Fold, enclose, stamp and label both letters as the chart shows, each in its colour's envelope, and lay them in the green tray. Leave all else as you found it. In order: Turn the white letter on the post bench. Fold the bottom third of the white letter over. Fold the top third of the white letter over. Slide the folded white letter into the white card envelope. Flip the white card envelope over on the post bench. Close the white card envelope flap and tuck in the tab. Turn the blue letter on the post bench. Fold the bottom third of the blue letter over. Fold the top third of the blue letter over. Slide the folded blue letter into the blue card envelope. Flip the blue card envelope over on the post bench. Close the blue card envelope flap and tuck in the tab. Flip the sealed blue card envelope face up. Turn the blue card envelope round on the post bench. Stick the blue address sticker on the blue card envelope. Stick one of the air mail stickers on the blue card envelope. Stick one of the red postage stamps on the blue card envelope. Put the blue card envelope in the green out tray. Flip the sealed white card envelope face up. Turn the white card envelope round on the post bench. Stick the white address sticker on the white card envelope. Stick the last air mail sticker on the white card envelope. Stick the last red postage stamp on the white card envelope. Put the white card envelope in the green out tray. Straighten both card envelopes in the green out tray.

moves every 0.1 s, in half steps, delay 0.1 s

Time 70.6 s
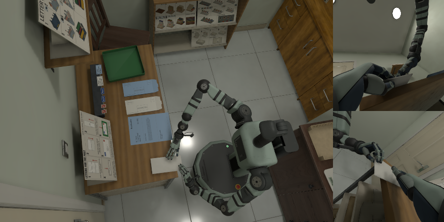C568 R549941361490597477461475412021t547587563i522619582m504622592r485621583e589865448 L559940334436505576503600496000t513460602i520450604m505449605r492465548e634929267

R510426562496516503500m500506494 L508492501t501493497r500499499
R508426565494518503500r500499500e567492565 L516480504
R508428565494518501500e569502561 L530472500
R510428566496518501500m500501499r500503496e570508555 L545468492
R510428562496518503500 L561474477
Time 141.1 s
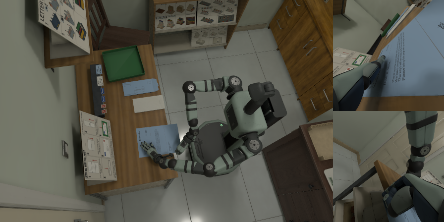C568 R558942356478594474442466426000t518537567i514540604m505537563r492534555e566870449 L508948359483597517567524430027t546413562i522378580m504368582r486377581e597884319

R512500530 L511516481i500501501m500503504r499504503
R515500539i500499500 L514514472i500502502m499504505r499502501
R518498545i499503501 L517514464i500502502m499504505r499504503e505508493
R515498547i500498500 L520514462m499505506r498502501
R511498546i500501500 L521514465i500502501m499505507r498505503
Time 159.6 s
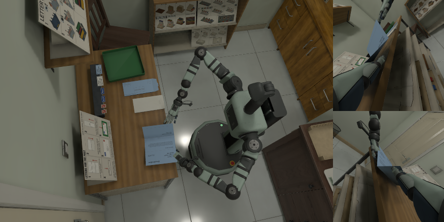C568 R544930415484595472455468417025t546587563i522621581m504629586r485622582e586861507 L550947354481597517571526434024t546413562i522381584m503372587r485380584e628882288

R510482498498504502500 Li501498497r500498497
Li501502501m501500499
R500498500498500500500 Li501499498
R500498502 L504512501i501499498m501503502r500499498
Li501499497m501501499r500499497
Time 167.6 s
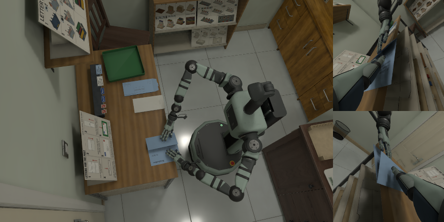C568 R538945393491597478462476411025t546587563i522621581m504629586r485622582e570864483 L554945347483597516571523434024t546413562i522380581m503372587r485379582e633880286

R502506502 L502518500
R502506502 L502520502
R501506504 L504514503i500501501
R499506508 L504510503i500501501m500501502r500501500
R495504519
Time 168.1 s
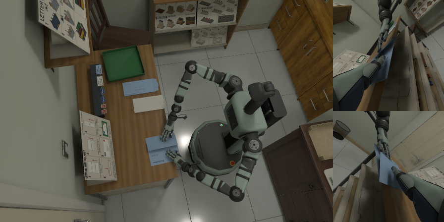C568 R538947394491597478462476411025t546587563i522621581m504629586r485622582e570865483 L554948346482597517571525434026t546413562i522379580m504369582r485377580e634882286

R494502529 Lr500502502
R494502527 Li500503504m500503504r500501502
R497502522 L504508503497500495500m500504505r500504505
R498506512 Lm500504506r500502503
R499510504 Li501502503m500505506r500503504
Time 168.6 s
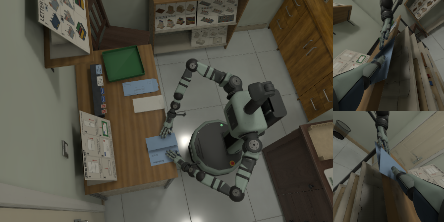C568 R537947400491597478462476411025t546587563i522621581m504629586r485622582e571866487 L553948347482597517571525434027t546413562i522379580m503369582r485377580e634882286

R500516500 Li501502503m501505507
R500516500 Lm501504505
R502514500 Lm501505506r500504504
R502514500i500501499 Li501503503
hold
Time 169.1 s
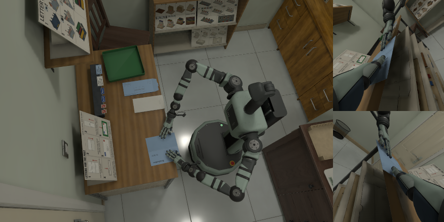C568 R537950399490597476462474411027t546587563i522622580m504631583r485623580e571868486 L553947347481597517571525434026t546413562i522379581m504369584r485378581e634882286

R502510500i501500500m499497504 L504510501
Rm499496505r500498502
Ri501498501 Lm501505505
Rm499494506 L504508501
Ri500498502m499494507r500497503 L504496501m501506506
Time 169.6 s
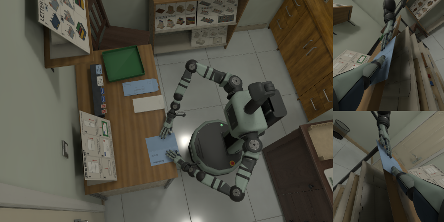C568 R537950399489596476462473411027t546587563i523622580m504631583r485623580e571868486 L553947347481597517571525434025t546413562i523379581m504370584r485378582e634882286

Ri500498502 L506480501m500507507
Ri500498501 L522472499
Ri500498502m499494507r500497503 L543470498500500500500i499499499m500504504r500499499
Ri500499500 L567476496m500497498r500498498
Ri500498501 L586486495m500496496
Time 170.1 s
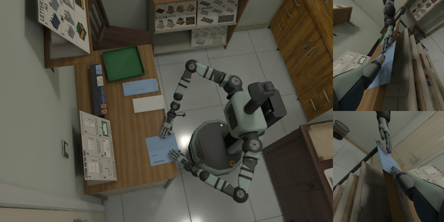C568 R537950399489596475462473411026t546587563i522620582m504630585r485621582e571868486 L560942346483597516571524434021t546413562i523381583m504377591r485380584e638879284

Ri500499499 L596494496i500499499m500495495
Ri500500498 L594506496r500499499
Ri501501497 L578526493
Ri501501496 L556544492
L517554492
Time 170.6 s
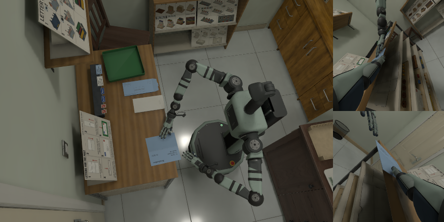C568 R537950399489596475462473411026t546587563i522621581m503630585r485621582e571868486 L584946344482597516571524434025t546413562i523379581m504371586r485378582e661878280

Ri501502495r500499502 L483554491
Ri500500499 L459534490e457518504
Ri499498503m500493507r500498503 L449510488
Rr500497504 L453498489
Ri499498504 L463494490500500502500
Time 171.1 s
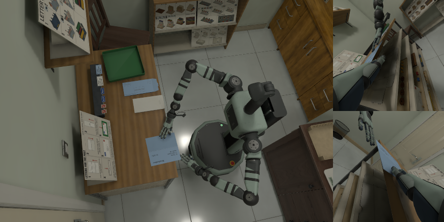C568 R537950399489596475462473411026t546587563i523621580m504630584r485622581e571869486 L574953341483597517571524434025t546413562i523379581m504371586r485378582e652881281

Ri500500502m499492508 L481484495
Ri500499502r500496504 L494472499
Ri500499501r500495505 L500462502
Ri501500500m500492508r500496504 L497456504
Ri500499501m500492508r500498502 L487460504
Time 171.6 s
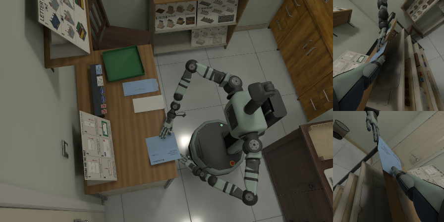C568 R537950399489596475462473411026t546587563i522621581m503629585r485621583e571868486 L572945341482597516571524434025t546413562i523379581m504371586r485378582e652879281

Rm500491509 L477468505
Ri500499501 L465472507
L456472508
L458474512
L461472518
